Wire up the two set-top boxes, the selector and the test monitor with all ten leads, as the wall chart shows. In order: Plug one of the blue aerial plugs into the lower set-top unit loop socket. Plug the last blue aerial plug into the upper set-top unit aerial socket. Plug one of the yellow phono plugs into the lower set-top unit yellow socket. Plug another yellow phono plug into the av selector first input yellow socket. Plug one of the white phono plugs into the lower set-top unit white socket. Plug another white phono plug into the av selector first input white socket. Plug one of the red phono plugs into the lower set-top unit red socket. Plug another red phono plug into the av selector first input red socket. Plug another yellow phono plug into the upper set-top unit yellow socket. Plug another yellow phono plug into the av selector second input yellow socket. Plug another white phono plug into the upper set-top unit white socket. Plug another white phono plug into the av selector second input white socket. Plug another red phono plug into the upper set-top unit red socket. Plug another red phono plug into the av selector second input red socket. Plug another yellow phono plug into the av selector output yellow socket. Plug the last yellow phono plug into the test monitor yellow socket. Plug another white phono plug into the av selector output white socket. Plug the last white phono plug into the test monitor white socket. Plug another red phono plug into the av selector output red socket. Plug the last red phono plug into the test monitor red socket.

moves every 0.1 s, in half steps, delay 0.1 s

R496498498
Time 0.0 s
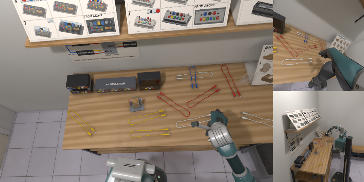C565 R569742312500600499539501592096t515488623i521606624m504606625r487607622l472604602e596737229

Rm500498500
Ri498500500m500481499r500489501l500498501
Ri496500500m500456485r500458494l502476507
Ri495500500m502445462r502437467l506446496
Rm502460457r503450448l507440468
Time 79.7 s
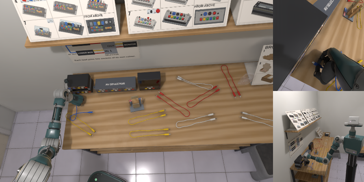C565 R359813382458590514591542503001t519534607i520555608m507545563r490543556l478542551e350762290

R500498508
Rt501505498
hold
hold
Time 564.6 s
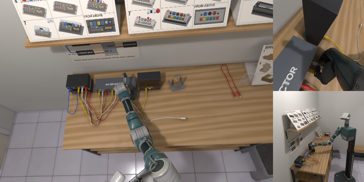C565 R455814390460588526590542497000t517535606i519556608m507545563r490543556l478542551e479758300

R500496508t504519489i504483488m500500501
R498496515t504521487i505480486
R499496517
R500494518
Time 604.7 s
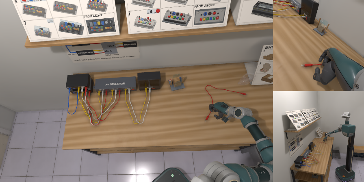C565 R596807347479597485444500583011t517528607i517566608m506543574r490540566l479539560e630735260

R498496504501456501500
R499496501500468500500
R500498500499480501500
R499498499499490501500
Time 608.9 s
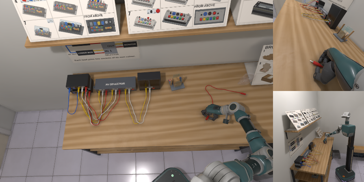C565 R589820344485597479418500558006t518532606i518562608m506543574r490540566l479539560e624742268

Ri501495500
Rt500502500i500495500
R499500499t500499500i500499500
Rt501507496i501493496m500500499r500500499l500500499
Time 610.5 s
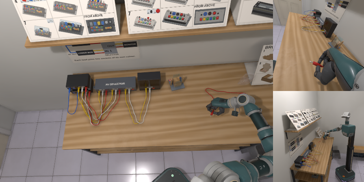C565 R589787343479593471418500558000t517535606i519556608m507544564r490541557l479541552e633728266

R497460497496498504500t501511494i502489493m500501499r500501499
R499478499t501507496i501493496r499502499
R499492499499500501500t501505498i500496498
hold
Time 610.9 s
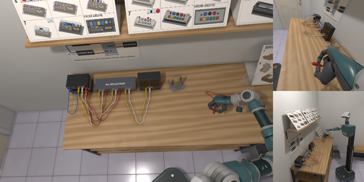C565 R589780343477592468418499557000t517535606i520555608m507545562r490543556l478542551e633726267

hold
hold
R499500499 B502503500
B507509500
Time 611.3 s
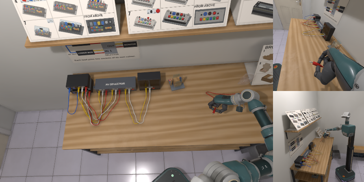C565 R589780343477592468418499557001t517535606i519556608m507545562r490543556l478542551e633726267

B513517500
B519525501
B525533502
B531540502
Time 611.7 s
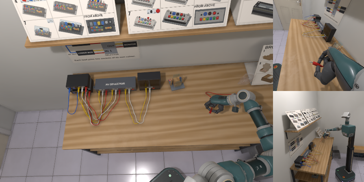C565 R579780342477592468418499557001t517535606i519556608m507545562r490543556l478542551e621726266

B535546501
B538550501
B539553501
B541555502
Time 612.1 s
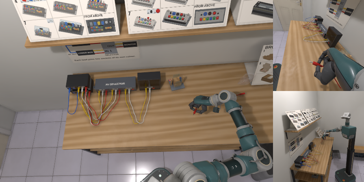C565 R554780342477592468418499557001t518535606i519556608m507545562r490543556l478542551e594726266

B542555502
B542555502
B540553501
B538550501
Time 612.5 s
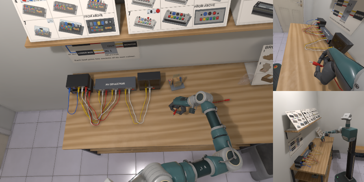C565 R523780342477592468418500557001t518535606i519556608m507545562r490543556l478542551e565726266

B535546501
B531540501
B526534501
B520527501
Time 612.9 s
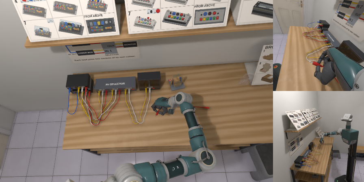C565 R499780341478592468417500556001t518535606i519556608m507545562r490543556l478542551e542726266

B514520501
B508511500
hold
hold
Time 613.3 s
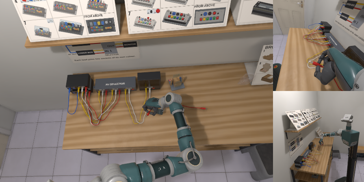C565 R490780341478592468417500556001t518535606i519556608m507545562r490543556l478542551e535726266

hold
hold
hold
hold
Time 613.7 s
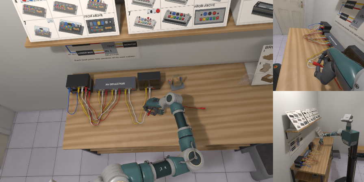C565 R491780341477592468417499556001t518535606i519556608m507545562r490543556l478542551e536726266

hold
hold
R495502494500512497500t502505498i500495497e497516484
R489506488499526496500e495530464
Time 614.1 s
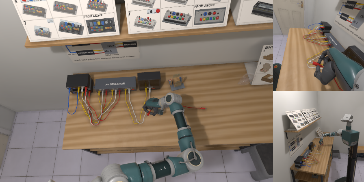C565 R491780341477592468418500557001t518535606i519556608m507545562r490543556l478542551e535727264

R485512481496542493500e492542443
R483516478496554490500e491540433
R481516476495558488500t501506497e485542430
R481516476493560490500t501507496i501493496e481540437
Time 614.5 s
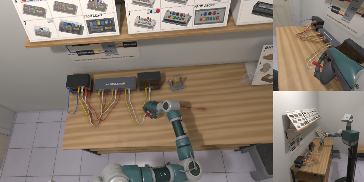C565 R488783338473593474441505580001t519534606i519556608m507545562r490543556l478542551e533736251

R478516479492560491500t501508496i502492495e483530445
R478518479492560491500t501509496i502491495e487520453
R481518479490560492500t501510495i502490494e485522462
R480518480490560492500t501512494i501489493e478530469
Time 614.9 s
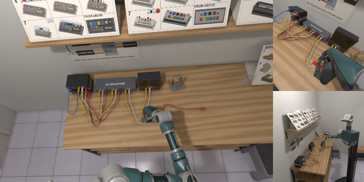C565 R484786333469593482481513597001t519535606i519555607m507545562r490543556l478542551e530741240

R478518485489560494500
R478518487489560497500t501513494i500488493
R479518492489560497500t503513494
R478520496489560497500
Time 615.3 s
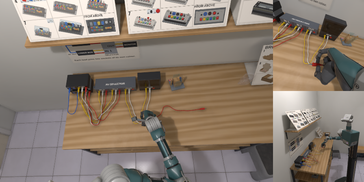C565 R480790331464593489524520595000t516535606i524554607m507545562r490543556l478542551e522750236

R476520503487560498500
R475520509487560501500
R476522519489560502500
R476526527489560502500e452540551
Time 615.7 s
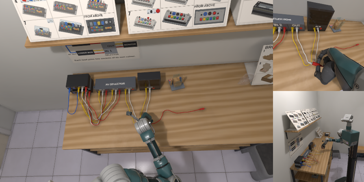C565 R475795332460592498562528573000t517535606i522555608m507545562r490543556l478542551e511762241

R473528545490560504500e448536568
R474530564491560505500t504511494i499489493
R473532586491558505500t504510495i499490494
R475534601494554505500t504511494
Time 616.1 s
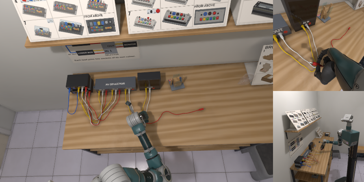C565 R471801344458590509585536538000t519535606i520555608m507545562r490543556l478542551e497770257

R476530596494548505500t502512494i501489493
R480524580497540505500t502513493i498487491
R487516557498530504500
R492510536500520503500i502489493
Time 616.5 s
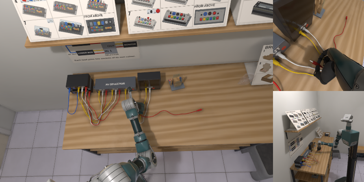C565 R466808364458589520591541507000t520535606i519555608m507545562r490543556l478542551e482771274

R496504517500510500500t502511495i502491495
R497502503500504500500t501507497i501494496
Rt500505498i500494497
hold
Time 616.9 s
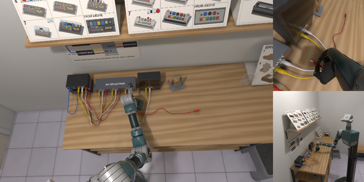C565 R466809368459588522591542500000t520535606i519556608m507545562r490543556l478542551e480771277

Ri501494497
R500498497
hold
R502496496
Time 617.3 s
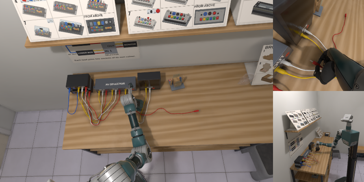C565 R466809368459588522591542500000t520535607i519556608m507545562r490543556l478542551e480771277

hold
hold
hold
R495502515e502492517
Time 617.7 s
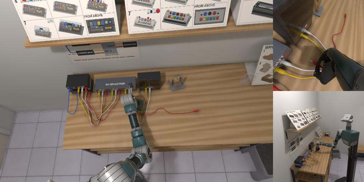C565 R466809368459588522591542500000t520535607i519556608m507545562r490543556l478542551e480771277

R490508533500498500500
R485512549500496500500
R483514556
R484510554503498500500t500506497i501493496
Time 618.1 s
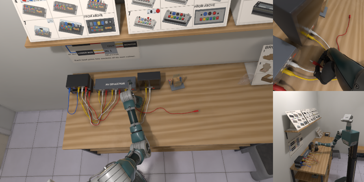C565 R463812377458588521591542501000t520535607i519556608m507545562r490543556l478542551e477767285

R492506548503498500500t500507496
R497502532t500508496i502492495
R499498520t500509495i502491494
R500498508t500508496i502491495
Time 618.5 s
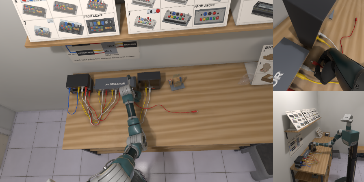C565 R462813386458588521590543503000t519535606i519556608m507545562r490543556l478542551e474764292

Rt500504498i501495497
hold
hold
R499500501496504498500
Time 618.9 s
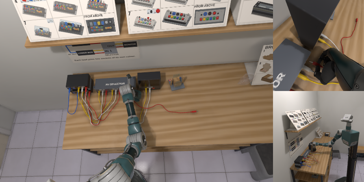C565 R462813386458588521591542503001t518534606i520555608m507545562r490543556l478542551e474764292

R497500505493506498500
R498498510494504500500
R500496508
R501496507
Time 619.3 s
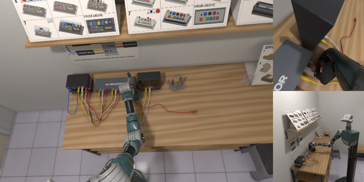C565 R461813388459589519591542499001t518534606i520555608m507545562r490543556l478542551e471762296

R501496507
R501498507
R500498508t501506497i500494496
R497498505t501505498i500495497
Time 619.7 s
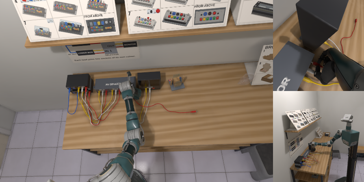C565 R462813390459589519591542498001t518534606i519556608m507545562r490543556l478542551e471760298

Rt502506497i501494496
Rt502507497i502492496
Rt502508496i502491495
Rt502511495i502489493m500500501r500500501
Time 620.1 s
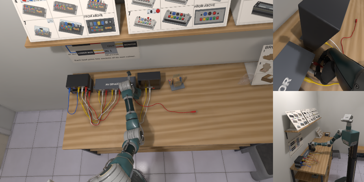C565 R462813390459589519591542498000t518535606i520556608m507545562r490543556l478542551e471760298

R497496505t503518490i503483488l500500501
R495496512t503521487i504480485
R496496517t504521487
R498496518r500500499l501500500
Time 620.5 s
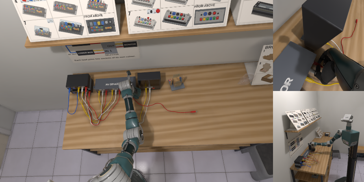C565 R461813391459589519591542498000t517536606i519556608m507545563r490543557l478542552e470759300

R499494520
R499494520m500500499
R498494518t504521487
hold
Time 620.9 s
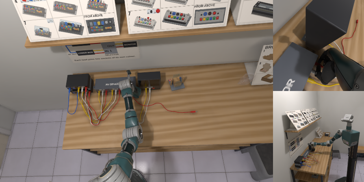C565 R461813393459589519591542498000t516536606i519556608m507545563r490543556l478542551e469758302

hold
hold
R499496499t502511494i502488493
R499498490500500500500t500499500i500499500
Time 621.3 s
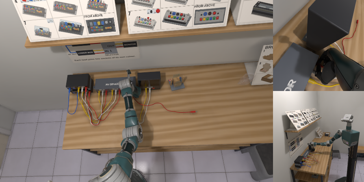C565 R461814393459589519591542498000t516536606i520556609m507545562r490543556l478542551e469758301

R499498490i499501500
Rt499498500i497502500
Rt499498500i499502499
Rt500497501i500502500
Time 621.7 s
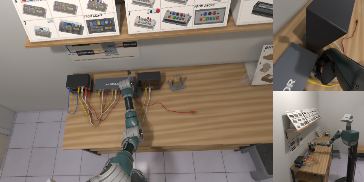C565 R461813392459589519591542498003t516534606i518559609m507545562r490543556l478542551e469759300

Rt501494500i499508499m500499504r500498503l500498502
Rt501496500i498508499m500499506r500497504l501498503
R503492495i499505499m500500507r500498506l500498506
R506484492t501500500i500501500m500500506r500500504
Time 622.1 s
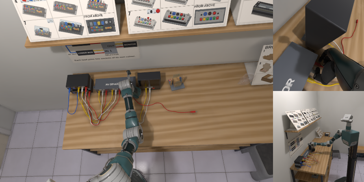C565 R461813392459589519591542498011t517529606i517566608m507544568r490540560l478539555e470759300

R511472482i500499500m500500505r500500503
R513464472503500500500m500500504r500500502l501500502
R512460454506500500500r500500502l501500502
R509462438508500500500r500500502e538530444
